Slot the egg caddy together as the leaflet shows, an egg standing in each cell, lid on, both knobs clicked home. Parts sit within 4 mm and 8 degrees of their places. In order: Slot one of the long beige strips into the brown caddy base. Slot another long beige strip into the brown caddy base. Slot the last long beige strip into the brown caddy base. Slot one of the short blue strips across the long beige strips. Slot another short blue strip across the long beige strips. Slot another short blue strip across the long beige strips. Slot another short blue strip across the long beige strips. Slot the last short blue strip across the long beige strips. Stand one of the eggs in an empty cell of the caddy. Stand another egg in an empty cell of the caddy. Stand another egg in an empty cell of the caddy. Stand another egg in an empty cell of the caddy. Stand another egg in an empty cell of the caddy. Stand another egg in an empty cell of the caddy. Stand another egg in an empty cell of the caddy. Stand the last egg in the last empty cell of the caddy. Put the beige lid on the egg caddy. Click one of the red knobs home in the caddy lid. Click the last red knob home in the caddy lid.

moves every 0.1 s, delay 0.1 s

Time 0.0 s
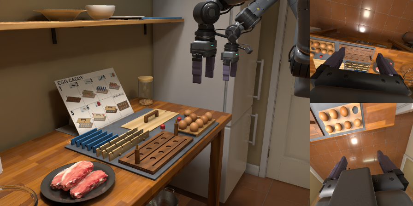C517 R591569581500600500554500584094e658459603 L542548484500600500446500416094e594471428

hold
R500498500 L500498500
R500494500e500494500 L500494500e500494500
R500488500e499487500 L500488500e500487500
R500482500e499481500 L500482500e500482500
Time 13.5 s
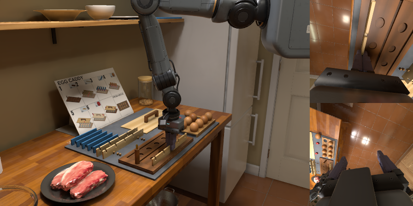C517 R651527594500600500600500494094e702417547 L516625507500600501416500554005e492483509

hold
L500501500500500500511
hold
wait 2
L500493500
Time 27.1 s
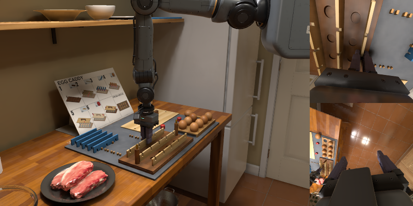C517 R651527594500600500600500494094e702418547 L491626523500600500416500554016e493481509

hold
L500498500
L500487500
L499475500
L494463500
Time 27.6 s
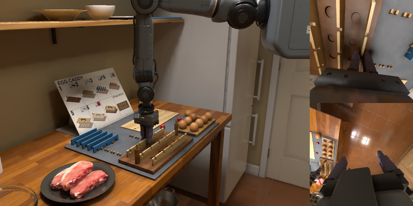C517 R651527594500600500600500494094e702418547 L491624523500600500416500554016e493479508

L487460500500500500508
L472473499
L459492498e500500498
L452506498e496513503
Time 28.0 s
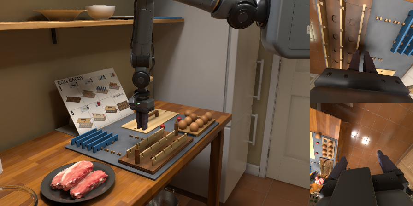C517 R651527594500600500600500494094e702418547 L485609522500600500416500554016e496467502

L451513498
L452515498
L454514498
L459513498
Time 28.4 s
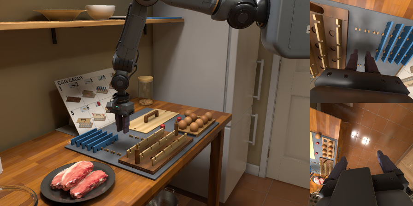C517 R651527594500600500600500494094e702418547 L464613521501600500416500554024e494475506

L464512498
L470510499
L476510499499500501500
L483510499
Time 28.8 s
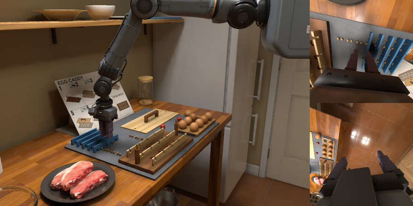C517 R651527594500600500600500494094e702417547 L446619521500600500416500554024e492488512

L489508499
L494505500
hold
hold
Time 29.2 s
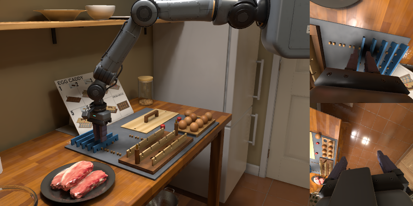C517 R651527594500600500600500494094e702418547 L442622521500600500416500554024e492492514

hold
L500506500
L501513500
L501515500
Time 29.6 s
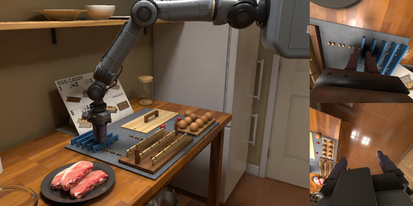C517 R651527594500600500600500494094e702418547 L442624520500600500416500554024e492494515

L500512500500500500476
L500508499
L500505500
hold
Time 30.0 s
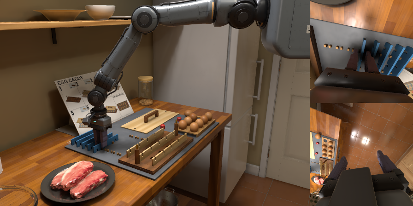C517 R651527594500600500600500494094e702418547 L442628520500600500416500554024e493498516

hold
hold
hold
hold
L500487500
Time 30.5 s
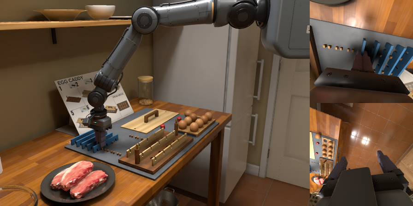C517 R651527594500600500600500494094e702418547 L442629520500600500416500554005e493499516

L500473500
L500461500
L504456502500502499500
L514456505500508499500
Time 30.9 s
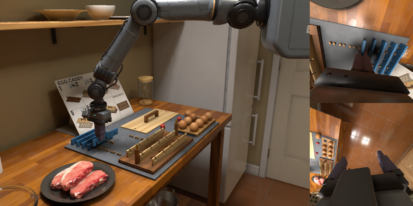C517 R651527594500600500600500494094e702418547 L442619520499600500416500554005e492488512

L525463508500514499500
L536478511500521500500
L542491514500526500500
L545499515500529499500e504485497
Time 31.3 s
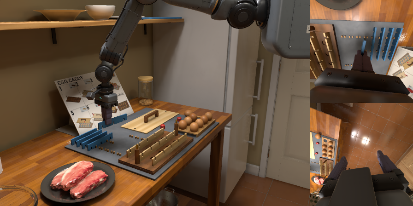C517 R651527594500600500600500494094e702418547 L455603524499600500433500574005e495468506

L544500514500529499500
L543500514500528499500
L543501514500528499500
L543501514500529500500
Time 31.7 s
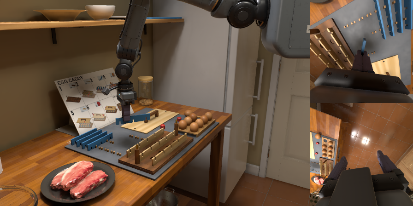C517 R651527594500600500600500494094e702417547 L472603530500600500466500594005e496465506

L544501514500529500500
L544501514500528500500
L543501514500528499500
L543501514500528499500
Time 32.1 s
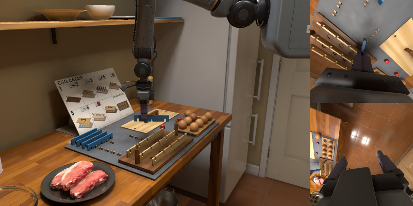C517 R651527594500600500600500494094e702417547 L491603536499600500509500600005e497463508

L542502514500527499500
L538508512500523500500
L531514509500517500500
L519519506500509500500
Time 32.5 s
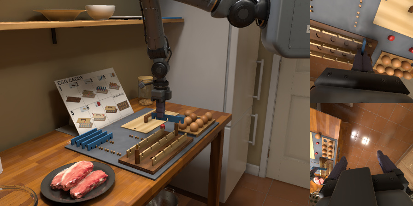C517 R651527594500600500600500494094e702417547 L511606543500600500550500587005e495470513

L508522503500503500500
L502520501
L500514500
L499507499
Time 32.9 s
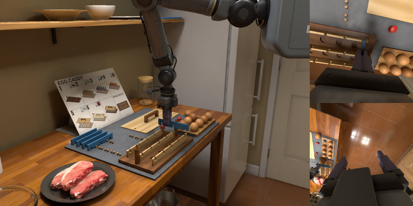C517 R651527594500600500600500494094e702417547 L514614544500600500555500584005e493478515

L500502499
hold
hold
L500506501
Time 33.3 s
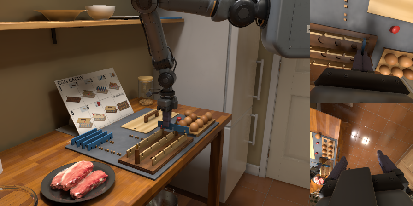C517 R651527594500600500600500494094e702417547 L514615544500600500554500584005e493479515

L499512502
L500513501
L500511500
L500511500
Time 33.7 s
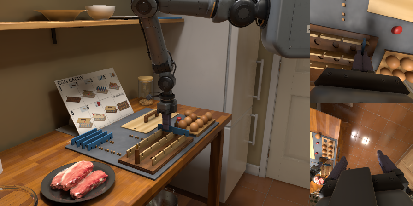C517 R651527594500600500600500494094e702417547 L514620544500600500554500584005e493484517

L500510500
L500510500
L499509500
L500505500
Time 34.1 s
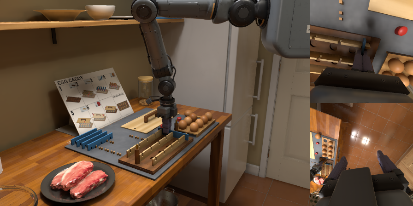C517 R651527594500600500600500494094e702417547 L514625544500600500554500584005e492487517

hold
L500502500500500500500
hold
hold
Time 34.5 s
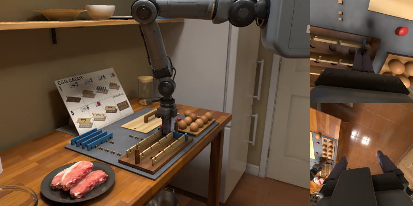C517 R651527594500600500600500494094e702417547 L514625544500600500554500584005e492488517

L500502500500500500510
L500502500500500500509
hold
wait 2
L500499500
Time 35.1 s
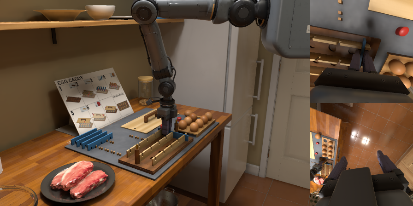C517 R651527594500600500600500494094e702417547 L514625544500600500554500584014e492488517

L500494500
L500482500
L497471499500499500510
L490463498500496500500
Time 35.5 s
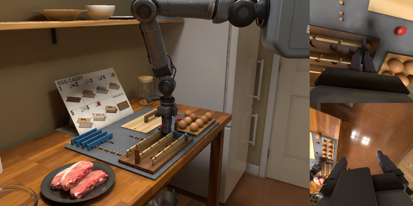C517 R651527594500600500600500494094e702417547 L514622544500600500554500584014e492485517

L478466495500490500500
L465481492500481500500e505475488
L456495490500474499500
L453503489500472499500
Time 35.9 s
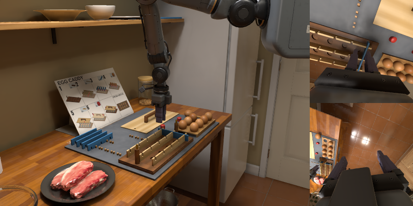C517 R651527594500600500600500494094e702418547 L504609542499600500540500592024e495470513

L452506489500472500500
L453507488500472500500
L453507488500472500500
L453507489500472501500
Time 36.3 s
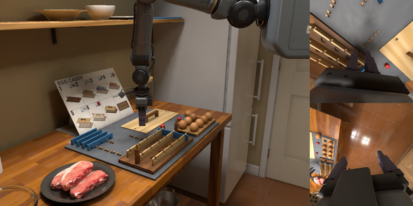C517 R651527594500600500600500494094e703418547 L484611537500600500498500600024e495471511

L453507489500472501500
L453506489500472500500
L453506489500473500500
L455507489500474501500
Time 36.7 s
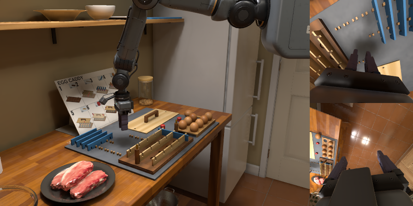C517 R651527594500600500600500494094e702418547 L463614532500600500456500590024e493477512

L458507490500475501500
L462506491500477501500
L468506492500481500500
L474508494500486500500
